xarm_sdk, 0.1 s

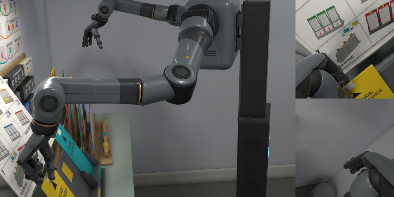R 723 -394 357, 0 0 -100, 91 -42 0, 96, tips 17 -13 122, 29 106 123, 6 107 125, -18 107 121. L 376 706 197, -31 -14 -94, -89 -30 34, 0, tips 17 -38 124, 24 -55 125, 6 -54 125, -14 -42 56. Base. Camera -176 1572 689, 29 -92 -28, -96 -29 -4
right.set_servo_cartesian([722.6, -394.0, 356.9, 179.9, 0.1, 65.3])
right.set_gripper_position(850)
right.move_thumb(16.9, -12.7, 121.9)
right.move_index(29.1, 106.0, 123.5)
right.move_middle(5.6, 107.0, 124.6)
right.move_ring(-18.0, 106.8, 121.1)
left.set_servo_cartesian([376.4, 706.1, 197.1, 160.0, -1.6, -70.6])
left.set_gripper_position(0)
left.move_thumb(16.8, -38.1, 123.7)
left.move_index(24.2, -55.0, 124.9)
left.move_middle(5.6, -54.2, 124.6)
left.move_ring(-13.5, -42.5, 56.4)
base.move(0.0, 0.0, 0.0)

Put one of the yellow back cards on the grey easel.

right.set_servo_cartesian([722.6, -394.3, 356.8, 180.0, 0.1, 65.3])
left.set_servo_cartesian([376.4, 706.0, 197.5, 160.0, -1.6, -70.6])
left.set_gripper_position(20)
left.move_thumb(16.8, -37.1, 122.7)
left.move_index(24.1, -56.3, 124.7)
left.move_middle(5.6, -55.6, 124.3)
left.move_ring(-13.4, -42.5, 56.3)
base.move(0.1, 0.0, 0.0)
